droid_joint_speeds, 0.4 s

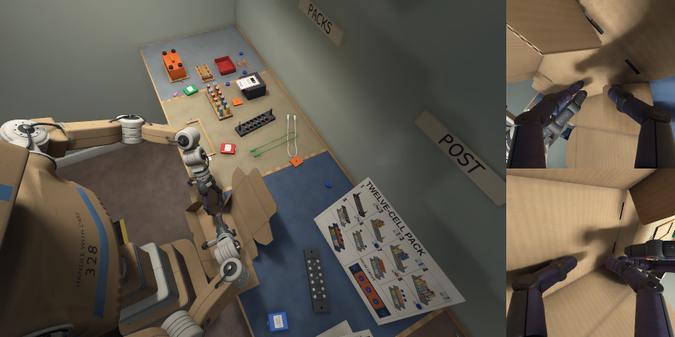R joints 38 7 -35 63 -63 -27 10, 435 9 883, 13 67 -73, -2 74 68, 36, tips 0 -25 145, 0 27 147. L joints 53 22 -59 70 -65 -6 -16, 436 67 906, 5 -62 -78, 70 58 -42, 45, tips 0 30 146, 0 -31 147. Torso joints 602. Base. Camera 382 -319 1869, 24 44 -86, 90 -43 3

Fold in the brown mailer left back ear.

[0.00, 0.00, 0.00, 0.00, 0.00, 0.00, 0.00, 0.57, 0.000, 0.002, 0.003, 0.000, 0.000, 0.000, 0.08, -0.16, -0.07, -0.30, 0.04, 0.07, -0.13, 0.65, 0.000, 0.000, 0.000, 0.000, 0.000, 0.000, 0.000, 0.000, 0.000, 0.000]
